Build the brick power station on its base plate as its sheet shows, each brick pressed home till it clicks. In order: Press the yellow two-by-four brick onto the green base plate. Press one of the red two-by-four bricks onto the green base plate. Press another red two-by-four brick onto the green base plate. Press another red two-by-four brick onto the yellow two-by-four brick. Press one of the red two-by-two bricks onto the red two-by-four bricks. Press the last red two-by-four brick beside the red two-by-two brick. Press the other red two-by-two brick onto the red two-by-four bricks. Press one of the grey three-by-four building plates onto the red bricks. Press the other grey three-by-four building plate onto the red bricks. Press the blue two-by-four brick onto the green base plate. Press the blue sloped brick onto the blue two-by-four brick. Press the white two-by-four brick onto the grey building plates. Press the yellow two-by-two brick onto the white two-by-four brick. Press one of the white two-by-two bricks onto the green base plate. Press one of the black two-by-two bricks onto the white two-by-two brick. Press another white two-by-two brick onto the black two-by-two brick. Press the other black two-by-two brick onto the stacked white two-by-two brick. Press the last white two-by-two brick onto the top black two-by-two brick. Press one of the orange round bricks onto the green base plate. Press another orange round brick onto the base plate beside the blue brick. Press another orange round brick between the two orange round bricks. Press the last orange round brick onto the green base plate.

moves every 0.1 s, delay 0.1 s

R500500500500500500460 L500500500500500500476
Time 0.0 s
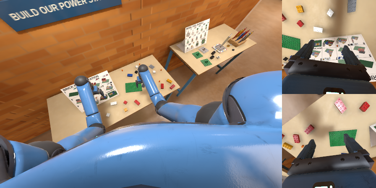C566 R501699363500600500403500478094e533645290 L405685327500600500403500478094e433649255

R504499496500499500460 L499501498500503500500
R510497490500497500460 L498503494500508500500
R521495481500495500460 L495505488500516500500
R532493471500492500461 L493504482500525500500
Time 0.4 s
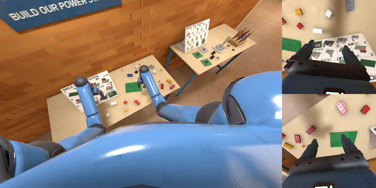C566 R506698358500600500404500473063e536647284 L404686324500600500400500491085e434650253

R538493464500490500500 L492503478501530500500
R539495463500490500500 L491504477500532500500
R539498463500490500500 L491506478500532501500
R539500464499490499500 L490508478500532501500
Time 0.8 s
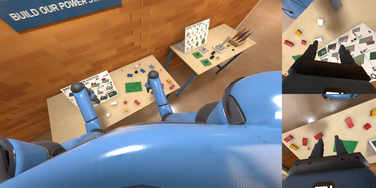C566 R521695345499600501408500461038e542652272 L401688316500600500405500532070e434651248

R539503464499490499500 L490509478500531500500
R539505465500490500500 L491509479500531500500
R535506468500491500500 L492509481500528500500
R529506473500493499500 L494510484499523500500
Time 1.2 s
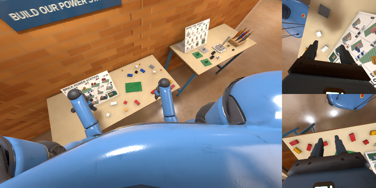C566 R540697328499600500416499446038e549653250 L396692305501600501434500575070e437653239

R520505481500495499500 L495509489499517501500
R512503490500497499500 L497509494500510501500
R506502496 L498506497500504500500
L499502499500501500500
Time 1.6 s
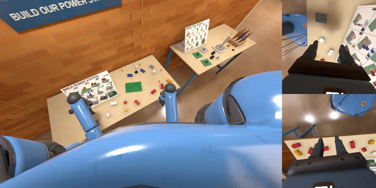C566 R546698323500600501419500442038e548653244 L395696302500600500448500586070e439653237

L500500500
hold
hold
B501498501
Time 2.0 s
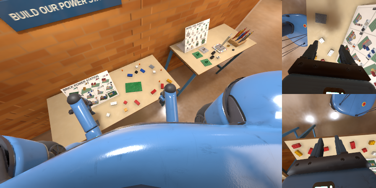C566 R546699322500600500419500442038e548653243 L395696301500600500449500586070e439653237

B504491504
B509482508
B514474512
B518466516
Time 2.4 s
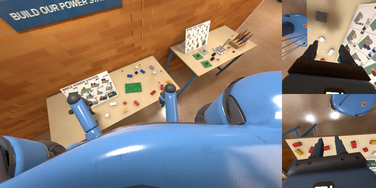C565 R547698323501600501419501442038e549653243 L396696302500600501449500586070e439653237

B521459519
B524453522
B527448525
B529444527
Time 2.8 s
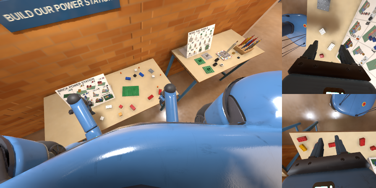C566 R546699322500600500419500442038e546653241 L395696302500600500449500586070e436653235

B530443528
B531442528
B532440528
B531441527
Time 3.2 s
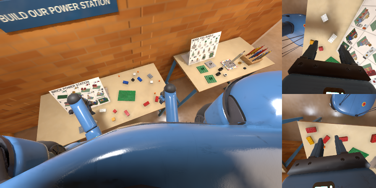C566 R546699322500600500419500442038e545653240 L395696302500600500449500586070e436653235

B529445526
B527449525
B524454522
B520460519
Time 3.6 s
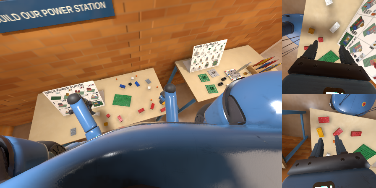C566 R546699322500600500419500442038e545653240 L394696301500600500449500586070e436653235

B517466516
B513474513
L499500499 B509483508
B504491504
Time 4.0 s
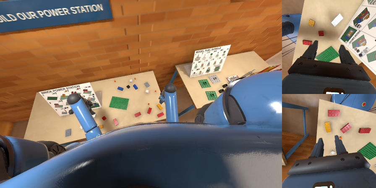C566 R545699322500600500419500442038e547653242 L394696301500600500449500586070e437653235

hold
hold
hold
hold
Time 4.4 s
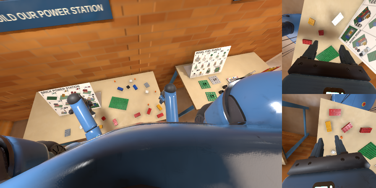C566 R546698322500600500419500442038e549653244 L395696302500600500449500586070e439653237

hold
hold
hold
hold
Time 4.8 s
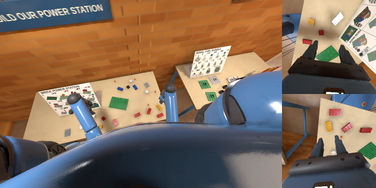C566 R546699322500600500419500442038e548653243 L395696301500600500449500586070e438653236

hold
hold
R500504500e500504500 L500504500e500504500
R501511500e500511500 L501510500e500511500
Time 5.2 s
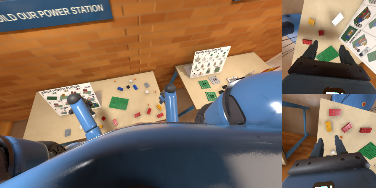C566 R546699322500600501419500442038e549653243 L395696302500600500449500586070e439653237

R501517500e500517500 L501516500e500517500
R500521500e500520500 L500521500e500520500
R499526500e500521499 L499527500e500521499
R499525500e500521499 L500526500e500521499
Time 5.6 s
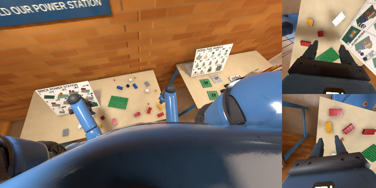C566 R546700322500600500419500442038e548651243 L395697302500600500449500586070e439652236

R500521500e500521500 L500521500e500521500
R501519500e500521500 L500519500e500521500
R500521500e500521500 L500520500e500521500
R500521500e500521500 L500520500e500521500
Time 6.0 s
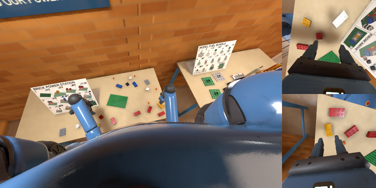C566 R546700322500600500419500442038e548651243 L395698302500600500449500586070e439652236

R500520500e500521500 L500520500e500521500
R500519500e500521500 L500520500e500521500
R500520500e500521500 L500520500e500521500
R500520500e500521500 L500520500e500521500
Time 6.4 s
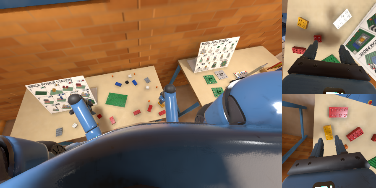C566 R546700322500600500419500442038e548651243 L395698302500600500449500586070e439652236

R500518500e500521501 L500518500e500521500
R500512500e500519501 L500512500e499519501
R500506500 L500505500
hold
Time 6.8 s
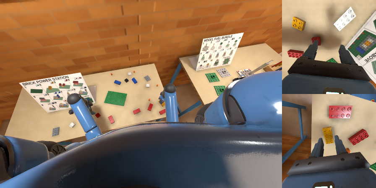C566 R546698322500600500419500442038e548653243 L395696302500600500449500586070e439653237

hold
hold
hold
R501506500
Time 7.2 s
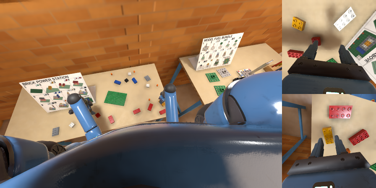C566 R546699322500600500419500442038e548653243 L395696302500600500449500586070e439653237

R502512501
R502513501
R501510500
R500507499
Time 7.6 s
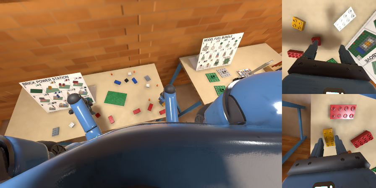C566 R547704323500600500419500442038e548653243 L395696302500600500449500586070e439653237

R500504500500500500462
hold
hold
hold
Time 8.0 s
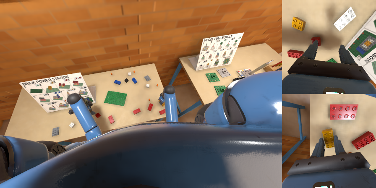C566 R547705323500600500419500442025e548653243 L395696302500600500449500586070e439653237

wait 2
R500499500
R500492500
R498485500
R490482500500502500500
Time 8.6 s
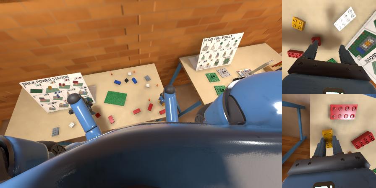C566 R547703323500600500419500442025e548653243 L395696302500600500449500586070e439653237

R480482501499504500500
R464486502499508500500
R451491504500511500500
R445494504500512501500
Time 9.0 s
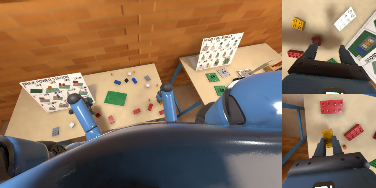C566 R537696323501600500415500448025e549653246 L395696302500600500449500586070e439653237

R443496504500513501500
R443496504500513501500
R443497504500512501500
R444498504500512501500
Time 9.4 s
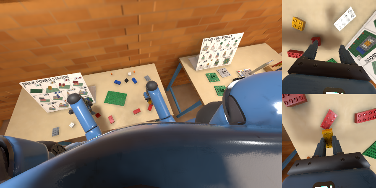C566 R510694325501600500406501467025e546653258 L395696302500600500449500586070e439653237

R443499504500513501500
R443500504500513501500
R444501504500513501500
R444502504500513501500
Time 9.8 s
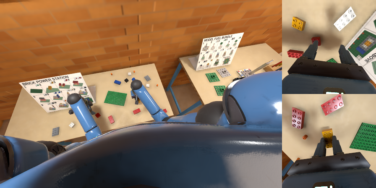C566 R488694326501600500401501483025e538652267 L395696302500600500449500586070e439653237

R443503505500512501500
R443504505500512501500
R445505504500512501500
R453504503500511501500
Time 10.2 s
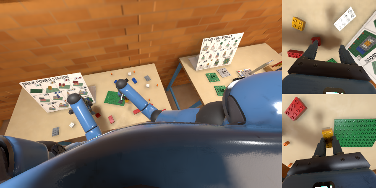C566 R463695328501600500400501502025e522647276 L395696302500600500449500586070e439653237

R463503503500509501500
R476502502500505501500
R488502502500503501500
R495505501
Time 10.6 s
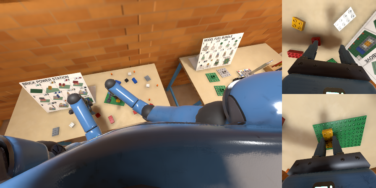C566 R446697329501600500401501515025e511641282 L395696302500600500449500586070e439653237

R499508500
R500509500
R500508500
R500505500
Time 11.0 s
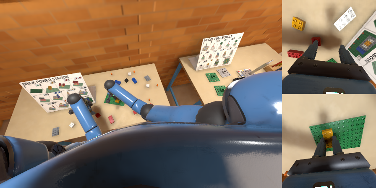C566 R445700329500600500401500517025e509640282 L395696302500600500449500586070e439653237

R500503500
R501502500
R501501500
hold
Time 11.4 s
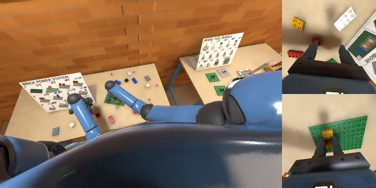C566 R445702329500600500401500517025e510640282 L395696302500600500449500586070e439653237

R500500500
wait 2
R500500500
R499501500
hold
R500501500
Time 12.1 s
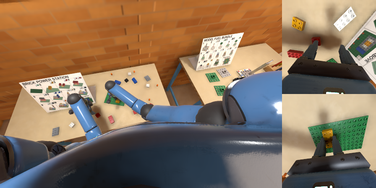C566 R445702329500600500401500517025e509640282 L395696302500600500449500586070e439653237

R500501500
R500501500
R500501500
R501502500
R501506500
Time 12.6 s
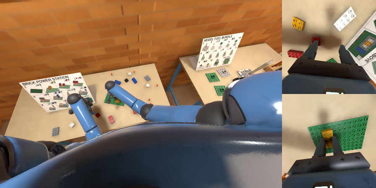C566 R444702329500600500401500517025e509640283 L395696302500600500449500586070e439653237

R500510500
R500513500
R501515500
R500513500 L499501501
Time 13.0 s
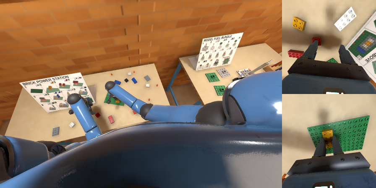C566 R444704330500600500401500517025e508639284 L394696302500600500449500586070e438653238

hold
hold
hold
R501506500
R501501500500500500510
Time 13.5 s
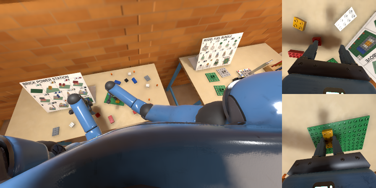C566 R444703330500600500401500517025e508640283 L395696302500600500449500586070e438653237

R500500500
hold
R501499499
hold
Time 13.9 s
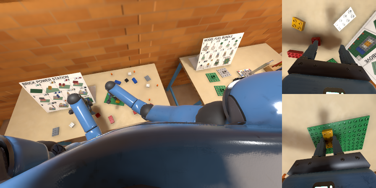C566 R445703329500600500401500517033e509640282 L395696301500600500449500586070e439653237

R500500500
R500500500
R500495500
R501490499500499500536 L502500499
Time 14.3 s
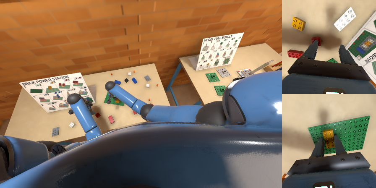C566 R445702329500600500401500517035e510640282 L395696301500600500449500586070e439653236

R509491498500495500500 L510499495
R520494495500490500500 L520498491
R535494491500482500500 L536496484
R548493489500475500500 L551496477
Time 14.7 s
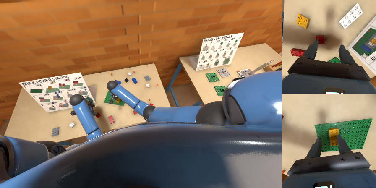C566 R451699327500600500400500505060e514642280 L401696299500600500449500586070e442653233

R555493488500472500500 L557499474
R556494487500472500500 L556503474
R555496487500472499500 L547507478
R554499487500471499500 L536508483
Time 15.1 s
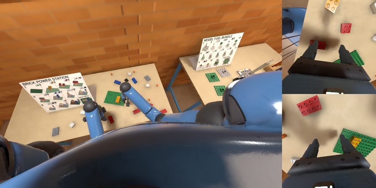C566 R477696322499600500409499459071e534652267 L427696287499600500449499586070e448651211

R554501487500471499500 L523506489
R554502487500471499500 L513505494
R555504488500471499500 L506504498
R554505488500472499500
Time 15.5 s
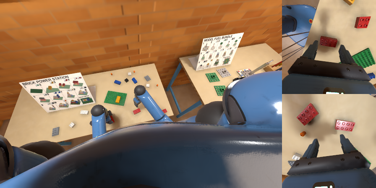C566 R498697317499600500432500427071e546653257 L434698284500600500449500586070e447650206

R546505489500476499500 L501501500
R536505492500481499500
R523503495500488499500
R513501497500494499500
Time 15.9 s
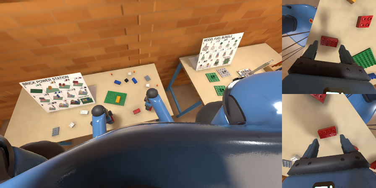C566 R517699313499600500459499409071e554653244 L434699284500600500449500586070e447650205

R506501499500497499500
hold
hold
hold
L499506500
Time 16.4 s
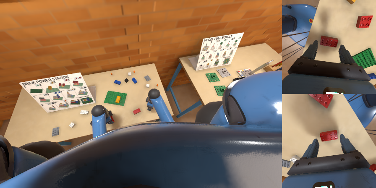C566 R519699312500600500463500407071e555652242 L435699284500600500449500586070e447650205

L499511499
L500512499
L500510500
L500507501
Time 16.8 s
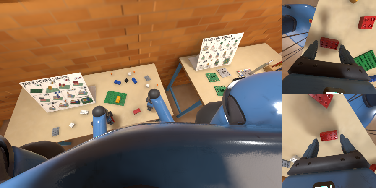C566 R519699312500600500463500407071e555652242 L434703283500600500449500586070e447650205

L500504500500500500460
L500502500500500500460
L500500500500500500460
L500499500500500500460
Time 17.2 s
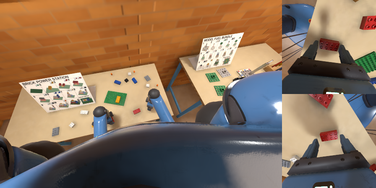C566 R519699312500600500463500407071e555652242 L434705284500600500449500586062e447650205

L500500500500500500490
L500500500500500500490
L500498500500500500490
L500492500
L500485501500501500500
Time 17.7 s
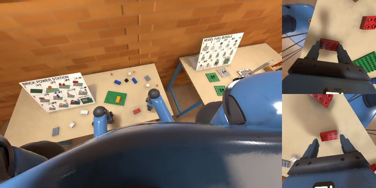C566 R519699312500600500463500407071e555652242 L434705284500600500449500586057e447650205

L500481508500504500500
L501481518500508500500
L501484533500514500500
L502488545500519500500
